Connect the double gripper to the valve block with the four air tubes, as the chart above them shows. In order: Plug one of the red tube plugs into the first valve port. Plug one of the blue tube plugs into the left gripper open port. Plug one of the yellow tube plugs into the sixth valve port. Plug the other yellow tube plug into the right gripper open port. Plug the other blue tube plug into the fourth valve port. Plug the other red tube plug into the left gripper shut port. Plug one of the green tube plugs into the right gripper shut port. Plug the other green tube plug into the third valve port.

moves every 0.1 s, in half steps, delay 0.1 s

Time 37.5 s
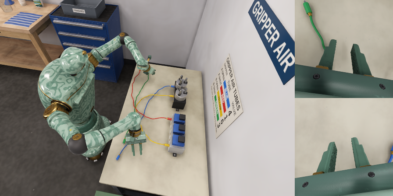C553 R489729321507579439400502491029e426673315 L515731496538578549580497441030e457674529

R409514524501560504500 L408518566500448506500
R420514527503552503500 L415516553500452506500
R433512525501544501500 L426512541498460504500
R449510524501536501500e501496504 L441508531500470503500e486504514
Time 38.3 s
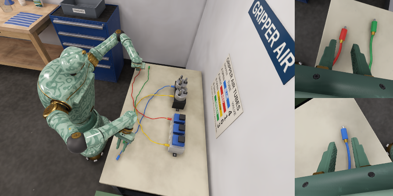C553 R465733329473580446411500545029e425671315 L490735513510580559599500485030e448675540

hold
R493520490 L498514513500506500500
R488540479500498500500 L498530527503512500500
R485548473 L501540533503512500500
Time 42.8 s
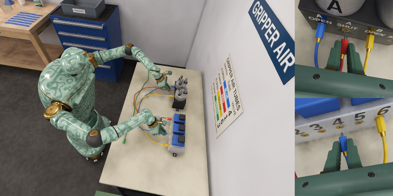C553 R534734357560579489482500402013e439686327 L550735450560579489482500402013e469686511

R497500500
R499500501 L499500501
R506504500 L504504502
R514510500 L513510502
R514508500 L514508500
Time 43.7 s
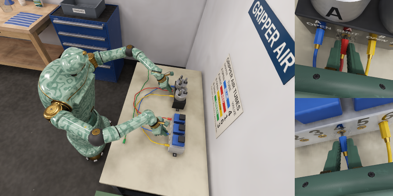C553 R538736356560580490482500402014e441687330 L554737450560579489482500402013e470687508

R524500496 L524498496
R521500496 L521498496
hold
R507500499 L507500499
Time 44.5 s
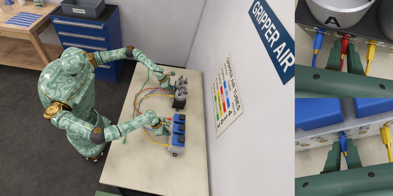C553 R540736356560580489482500402013e442688332 L556737450560579489483500402013e471688506

hold
hold
R497500500500500503517 L497500500499500501517
hold
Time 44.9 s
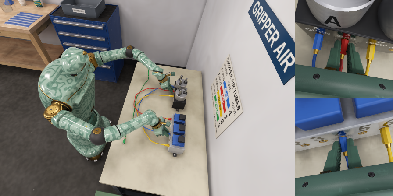C553 R540736356560579489482500402013e442688331 L556737450561579489482500402013e471688507

R496500501500500500500 L497498500501500501500
L497496500
hold
hold
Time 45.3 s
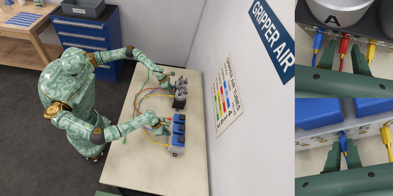C553 R540736356560579489482500402013e442688331 L556737450560579489482500402030e471688506

hold
hold
R497494500 L497496500
R490482501 L491482503
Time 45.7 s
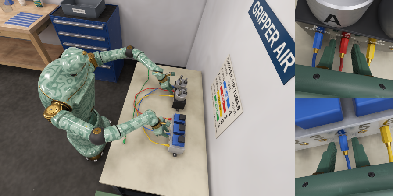C553 R539736356560580489482500402030e442688331 L556737450560579489482500402030e471688506

R483468500500502500500 L484468507500498500500
R475462497500510500500 L480462522500490500500
R468464489500522500500 L479464542500478500500
R457476481500538500500 L483478569500462500500
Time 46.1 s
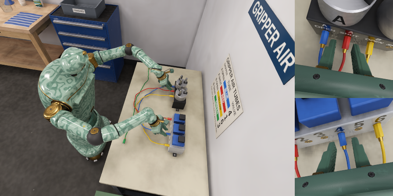C553 R535730356559580486477500403030e440684329 L553731453560579492488500401030e469684509

R448488472500552500500 L484488593500448500500
R441494470499558501500 L479494603501442499500
R434498475499558501500 L471498603503440500500
R427500479499558501500 L463500602503440500500
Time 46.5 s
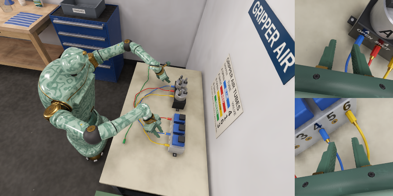C553 R524727351550580466443500418030e438678328 L549728473560579515525500403030e466680516

R423500483500560500500 L456500598503440500500
R415502490500560500500 L447504595501440501500
R410508495499560501500 L442506592500440500500
R405510499499560501500 L435510588503440500500e481484524
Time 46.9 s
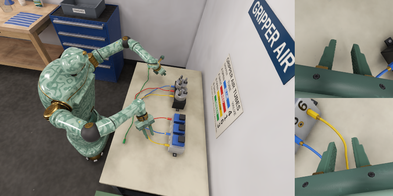C553 R507728348532580449414501449030e437672329 L539729493548579539563500423030e462678522

R402512508500560503500 L429514582501440501500
R399516513500558503500 L424514573501440501500
R401518521499558501500 L421518568501440501500
R409516524499552501500 L428516555503446500500
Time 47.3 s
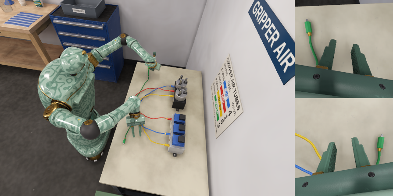C553 R487731350507580440401501489030e436669331 L524732510528578556590499456030e458675528

R422514522500544503500 L435514543501456501500
R439512520500534503500 L448510530501466501500
R456510517501526501500 L463506519501474501500
R477504511501514501500 L480504511
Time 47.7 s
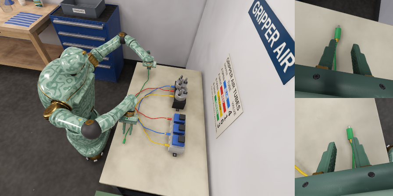C553 R472734355489580440402500518030e437670332 L512735519510578562599499485030e455676533

hold
hold
hold
R495518489 L498516513500498500500
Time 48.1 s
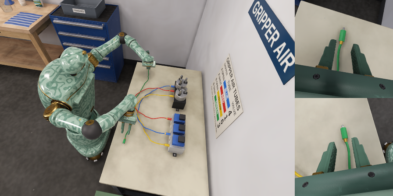C553 R470734356487580441402500522030e437671332 L511735520508578563599500488030e454676533

R491536476 L498534527
R491544470500498500500 L498544532
R492540472 L501540530501500501500
R492532477 L501532524
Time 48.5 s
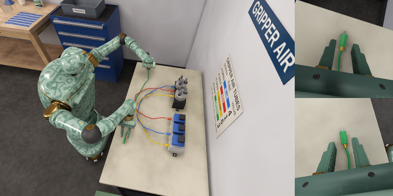C553 R469742351487580441402500521030e437675328 L511742525507577563599500489030e454679536

R496524482 L500524517
R496516487 L500514511
R497508494 L498508507
L500502503
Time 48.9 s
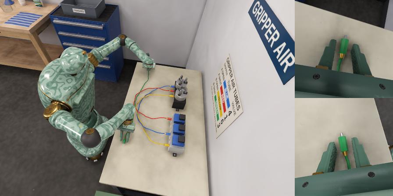C553 R468746347487580441402500521030e436679325 L511747529506577563599501489030e453683537

R499500499
hold
hold
R499498501500500500470 L499498501499500499470
hold
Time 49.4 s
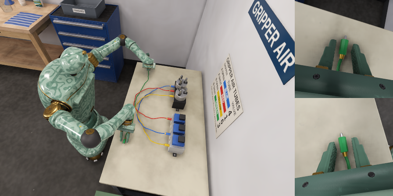C553 R468747347487580441402500521030e436679324 L511747529506577563599501489030e453683537

L499498499500500500500
R499500499 L499500499
R501498499 L501498499500502500500
R511486497500494500500 L510486490500508500500
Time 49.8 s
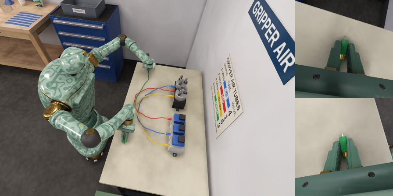C553 R468747347487580441402500521013e436679324 L511747529507577563599500489013e453683537

R524472496500486500500 L523474478500514500500
R540460492500476500500 L536460463500524500500
R554450493500468500500 L546452450500532500500
R569446494499462499500 L558448433499540499500
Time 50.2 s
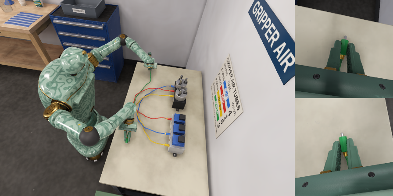C553 R475740346494580440400499508013e435675325 L517741523515577562597501476013e455681535

R578446497499456499500 L567450419500546497500
R581454500500452500500 L566456409500548497500
R582462505501452499500 L561464402499550499500
R582470510501452499500 L557472395499552499500
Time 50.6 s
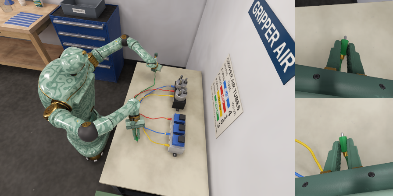C553 R491730345514580441403499476013e434669328 L531731505534577553584500445013e459676526

R579478516501452499500 L553478391499552499500
R576486519500450497500 L546486386499550499500
R574492523500450497500 L539492385499550499500
R570496527501452499500 L532494380499552499500
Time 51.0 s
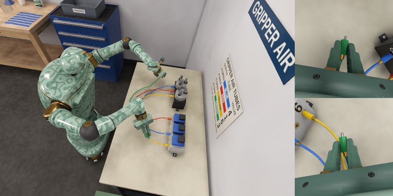C553 R509726348534580450418499443013e436670330 L542728481551578537558500419013e465676516

R566500531501452499500 L527498380499552499500
R562504535501452499500 L519502379499552499500e519508451
R559506538501452499500 L512504377499550499500
R556508541501450499500 L505506376499550499500
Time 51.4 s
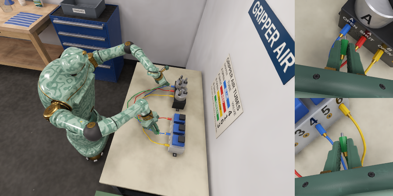C553 R523726355548580465442499419013e438675331 L547727455561577515524500403013e469678506

R550514543501452499500 L500510378499550499500
R540528539501458499500 L495522399499542499500
R530538535501464499500 L493534423499532499500
R521534524501474499500 L494532448499524499500
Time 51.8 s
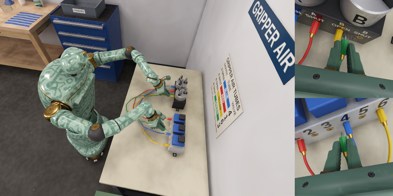C553 R533730363557580482471499404013e441681333 L547731432563577495492500400013e472682496

R512520519501482499500 L494524465499516499500
R504508510 L495512483
L496502496500502500500
hold
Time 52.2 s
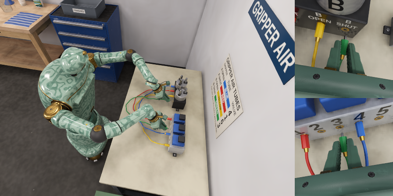C553 R536734366560580489482500402013e443686333 L546736425563577488482500402013e473686493

hold
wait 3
R507504502 L510504502
R514508503499498501500 L518510502
R516508502 L518510499
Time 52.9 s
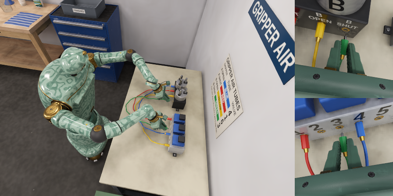C553 R536735366560580489482500402013e443686334 L547736425563577488482500402013e473686492

R513500499500500500500 L511502497
R513496499 L511496497
R516496499 L514496497
R521500496 L521498496
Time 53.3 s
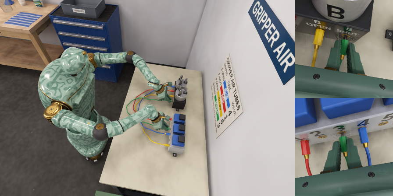C553 R540736366559580489482500402013e445687337 L550737425563577488482500402013e473688490

R524500496 L526498495499500499500
R521500496
hold
R507500499 L509500497
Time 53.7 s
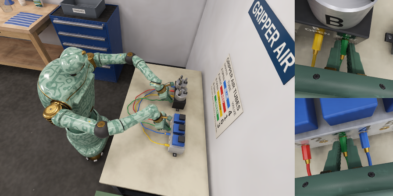C553 R542736366558581489482500402013e446688340 L552737425561578489483499402013e473689487

R503500500 L504500499
R500500500 L500500500
R497500500 L497500500
hold
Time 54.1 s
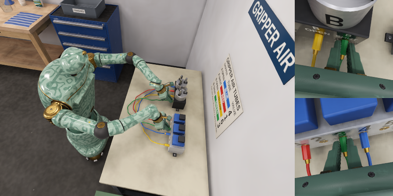C553 R542736366559580489482500402013e445688339 L552737425562577488482499402013e474688488

hold
hold
hold
R497498500500500500517 L497500500500500500517
hold
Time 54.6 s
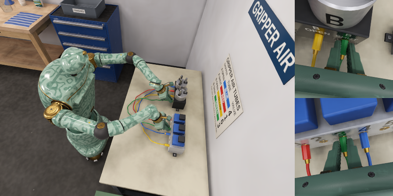C553 R542736365559580489482500402013e445688339 L552737425563577488482499402013e474688489

R497498500
hold
R496490501 L496490501
R489476503 L489476503
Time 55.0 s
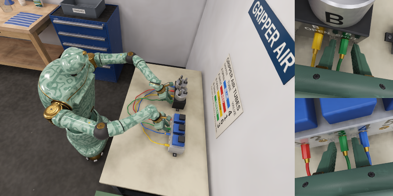C553 R541736366559580489482500402030e445688338 L552737425563577488482499402030e474689489

R477460502 L476458504
R466446505 L465444506
R452434507 L452434510
R438426510 L437426513
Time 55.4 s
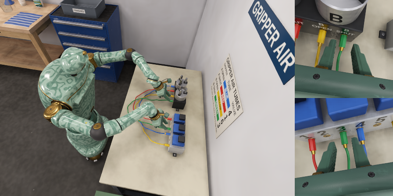C553 R536727367559580489483500402030e443683335 L546728425563577488482499402030e473683492

R435428510 L435428513
R442438509 L442438509
R457456508 L457456508
R472470505e485472493 L470470506
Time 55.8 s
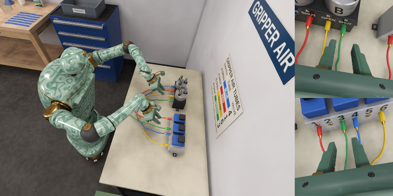C553 R523713369560580489483500402030e436673329 L534714428563577488482499402030e469674500

R483480502 L482482504
hold
hold
hold
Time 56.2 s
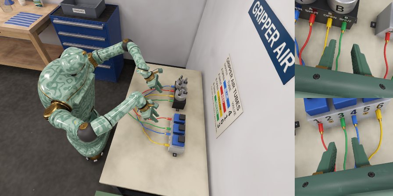C553 R521709369559580490483500402030e434669328 L531711429563577488482499402030e468670502

R499498501
hold
hold
R499498501 L500496500
hold
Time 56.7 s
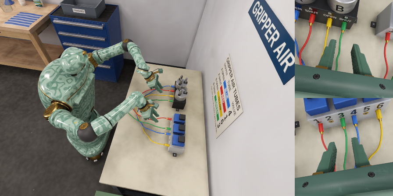C553 R521709369559580490483500402030e434669328 L531711429563577488482499402030e468670502

hold
R499498501 L497498500
hold
hold
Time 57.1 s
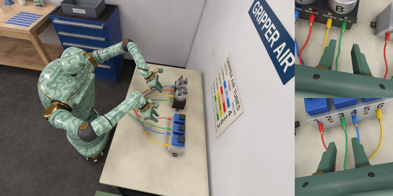C553 R521709369559580490483500402030e434669328 L531711428563577488482499402030e468670502

hold
hold
hold
hold
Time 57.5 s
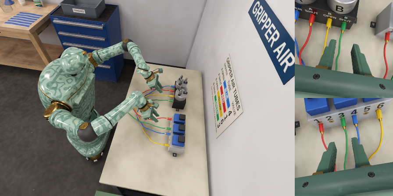C553 R521709369559580490483500402030e434669328 L531711428563577488482499402030e468670502

hold
hold
hold
hold
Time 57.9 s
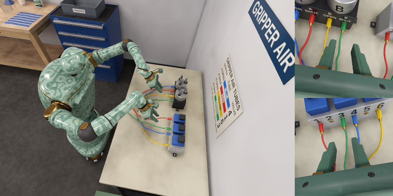C553 R521709370559580490483500402030e434669328 L531711428563577488482499402030e468670502

done
